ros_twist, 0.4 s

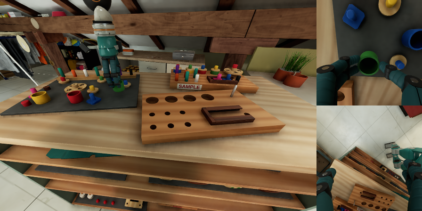R 360 -295 336, 0 1 -100, -98 21 0, 126, tips 0 -75 146, 12 74 147, -12 74 147. L 329 457 71, 0 0 -100, 62 79 0, 36, tips 0 27 145, 12 -25 147, -12 -27 147. Base. Head 46 36. Camera 168 63 239, 56 58 -59, 72 -70 0

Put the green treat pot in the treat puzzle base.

right_twist: {linear: {x: 0.000, y: 0.000, z: 0.000}, angular: {x: 0.00, y: 0.00, z: 0.00}}
right_gripper: {position: 0.126}
right_thumb: {thumb_x: 0.000, thumb_y: 0.000, thumb_z: 0.000}
right_index: {index_x: 0.000, index_y: 0.000, index_z: 0.000}
right_middle: {middle_x: 0.000, middle_y: 0.000, middle_z: 0.000}
left_twist: {linear: {x: 0.131, y: -0.172, z: 0.028}, angular: {x: 0.00, y: 0.00, z: 0.00}}
left_gripper: {position: 0.022}
left_thumb: {thumb_x: 0.000, thumb_y: 0.000, thumb_z: 0.000}
left_index: {index_x: 0.000, index_y: 0.002, index_z: 0.000}
left_middle: {middle_x: 0.000, middle_y: 0.002, middle_z: -0.002}
cmd_vel: {linear: {x: 0.000, y: 0.000}, angular: {z: 0.000}}
head: {pan: 0.00, tilt: 0.00}
